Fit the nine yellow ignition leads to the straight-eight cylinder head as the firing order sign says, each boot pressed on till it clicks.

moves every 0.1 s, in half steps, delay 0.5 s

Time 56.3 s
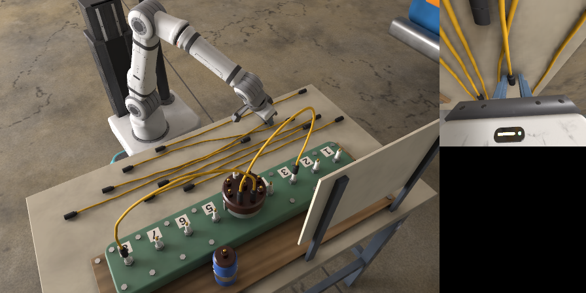C549 R537713467535590528439499579024e441627493

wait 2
R499476496498498501500
R499450489491494502500
R493438478482490506500
R489438462473484510500
R485444447470482511500
R483452438468482511500
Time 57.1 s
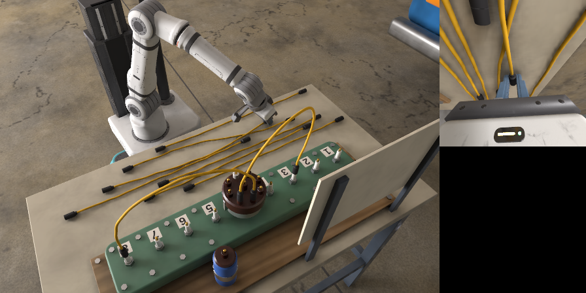C549 R537712467534590527439499579015e440627493

R480460433468482511500
R480462431468482511500
R480464431468482511500
R480466431468482512500
R479466429468482512500
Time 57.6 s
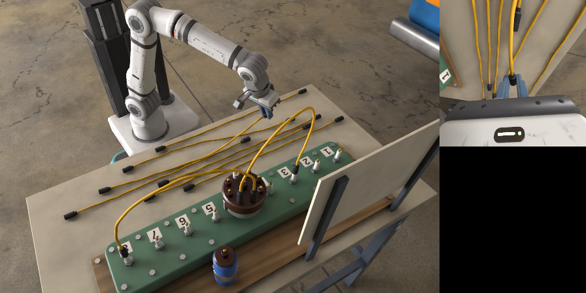C549 R534697456525596510428511568015e439626494

R479466429468482511500
R479466429468482511500
R478466431468482511500
R479466429468482511500
R479466429468482511500
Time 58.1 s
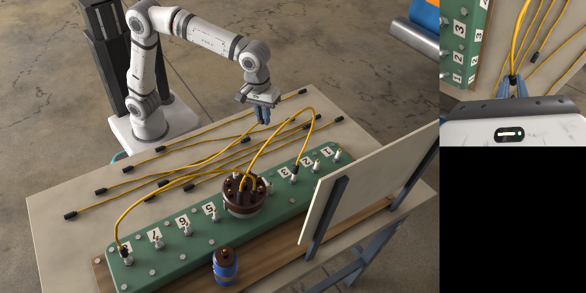C549 R528687437515598485416521550015e439627493

R479466429468482511500
R481466429468482511500
R480466431468482511500
R478468431468482511500
R478466431468482511500
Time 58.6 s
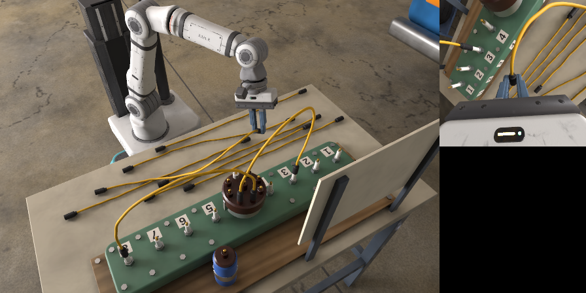C549 R523678418511591461407523529015e438627492

R481466429468482512500
R481468429468482512500
R481470429468482511500
R478470431468482511500
R480472431469482509500
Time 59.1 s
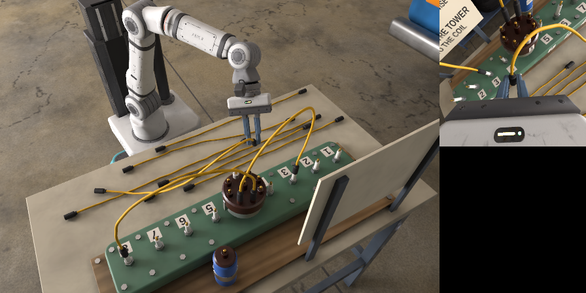C549 R517670400511578438402519506015e436626491

R485478436473484510500
R487486445477486509500
R495504455482490506500
R500518467489494503500
R502518482
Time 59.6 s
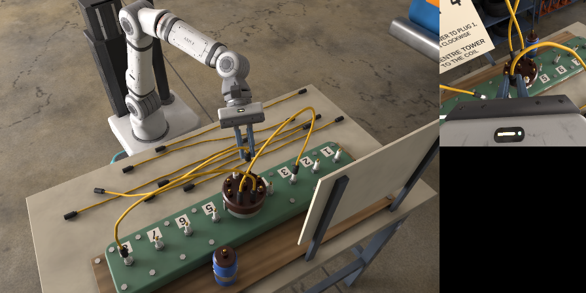C549 R512662380516559421401508486015e434626490

R501506494
hold
R500500500
hold
R498504500
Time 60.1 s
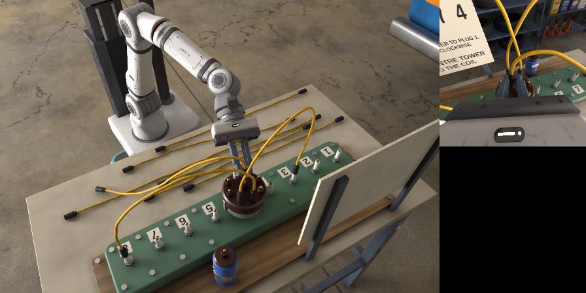C549 R511663370520549415403501477015e435627486

R498512500
R500516500
R500518500
R500520500502498500500
R500522498504500501500
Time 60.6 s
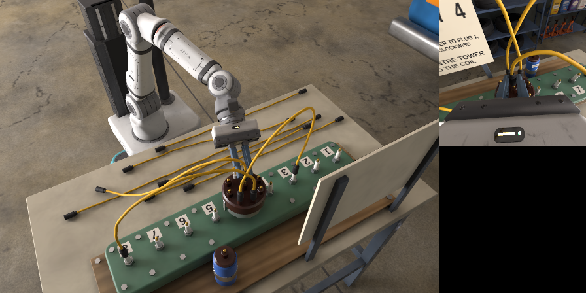C549 R511663370520549415403501477015e435627486

R500532498506500501500
R501540496508500502500
R501542494510500502500
R501546494
R501548494
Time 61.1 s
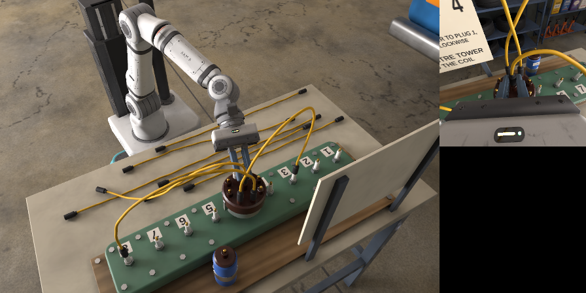C549 R511666370521548415403501477015e435627486

hold
hold
R501526496507502504500
R501514496503502503500
R500504498501502502500
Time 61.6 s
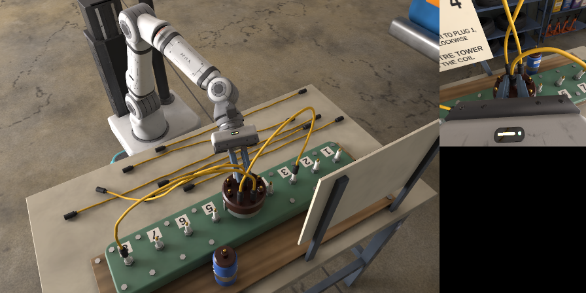C549 R511668370522548415403502476015e435627486

R500496500500500500500
R500494500498500500500
hold
hold
R500496500498500500510
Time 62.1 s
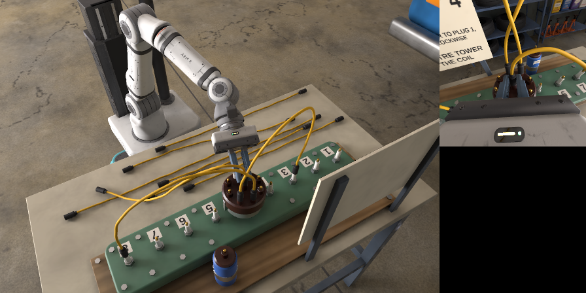C549 R511668370521548415403501477015e435627486

R500500500500500500509
R499498504
R496500507
R493496527
R488494548501498502500
R483490576510492511500
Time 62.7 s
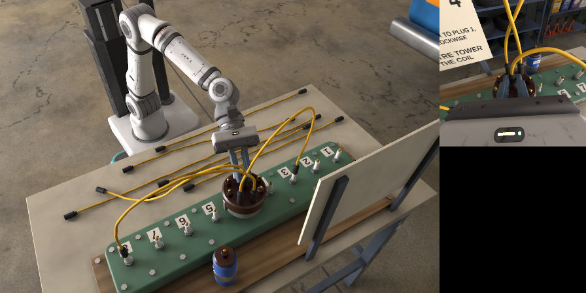C549 R511668370521548415403501477020e435627486

R474486593520488518500
R466482601524484520500
R456484598525484523500
R441484586525484523500
R426484574527484523500
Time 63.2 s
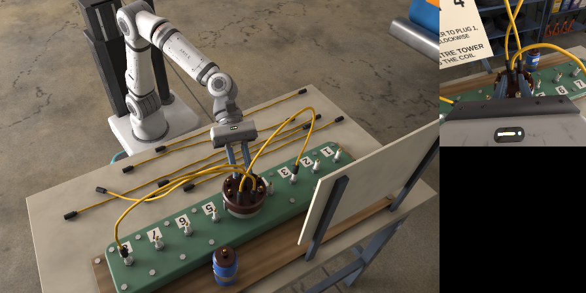C549 R509667377521550416403500476024e430625493

R409484559527484523500
R400486545527484523500
R395488533527484523500
R393488524525484523500
R391492516525484523500
